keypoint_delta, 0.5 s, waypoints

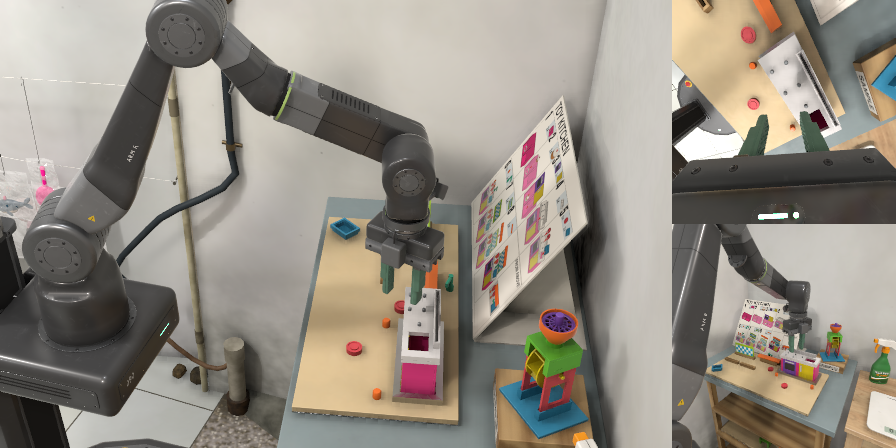R 106 927 1115, 0 100 0, 85 0 -53, 39. Base. Camera 1090, 0 58 81, 100 0 0

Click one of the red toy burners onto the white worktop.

R457527513525501521474501476
